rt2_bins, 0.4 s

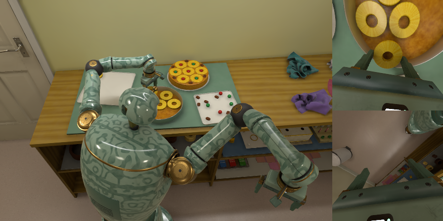R 179 -571 266, 1 0 -100, 0 100 0, 110. L 583 214 81, 0 1 -100, -99 13 0, 77. Base. Camera -276 -423 1078, 57 35 -75, 51 -86 -2

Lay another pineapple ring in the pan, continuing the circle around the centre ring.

0 128 128 128 128 128 128 0 127 123 112 127 129 118 82 128 128 128
